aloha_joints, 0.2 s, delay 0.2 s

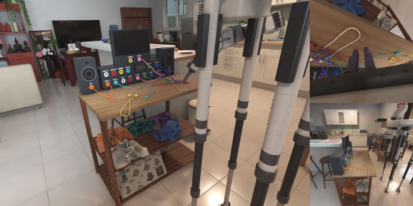R joints 113 104 -108 138 102 -38 -28, 539 -159 884, 40 35 -85, -66 75 0, 14. Torso joints 658. Base. Camera -313 671 1209, 77 -51 -39, -57 -82 -5
[1.979, 1.810, -1.891, 2.409, 1.774, -0.658, -0.497, 0.13, 0.658, 0.000, 0.000, 0.000]

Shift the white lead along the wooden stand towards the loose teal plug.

[2.041, 1.763, -1.905, 2.363, 1.848, -0.730, -0.710, 0.13, 0.659, 0.000, 0.000, 0.000]
